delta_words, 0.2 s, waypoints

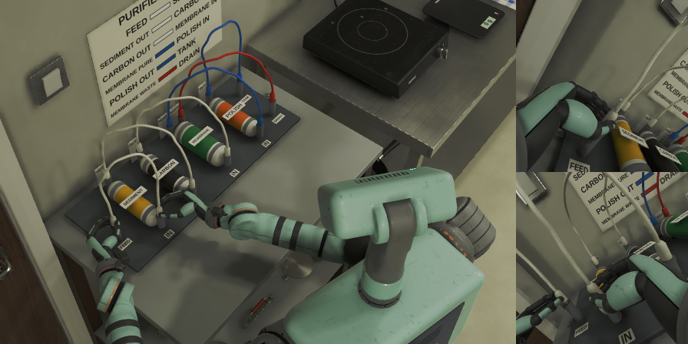R -206 1323 924, -94 15 -32, -32 -2 95, 9, tips 14 30 104, 19 51 105, 4 52 105. L -318 1323 888, 32 13 94, 94 2 -33, 9, tips 15 -30 104, 19 -52 105, 3 -51 105. Base. Camera 1411, 1 78 62, 100 -2 0

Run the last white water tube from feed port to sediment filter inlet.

R down 1 away 1 tipaway 1 tipright 2 open 1t500499500i500501500m500501500 L down 1 tipnear 1 close 1t500501500i500499500m499499500 B500500500
